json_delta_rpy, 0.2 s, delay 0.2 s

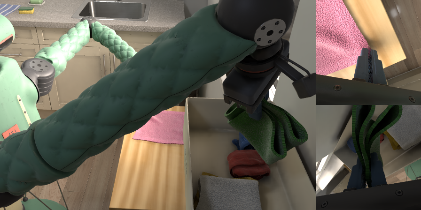R 934 -265 622, 18 40 -90, -37 -82 -44, 10. L 450 492 33, 0 0 -100, -88 48 0, 3. Camera 897 -751 933, -23 79 -56, 96 29 3

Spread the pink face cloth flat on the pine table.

{"right": {"position": {"x": -0.1, "y": -0.2, "z": 0.0}, "grip": 0.05}, "left": {"position": {"x": 0.1, "y": -0.1, "z": 0.0}, "grip": 0.05}}
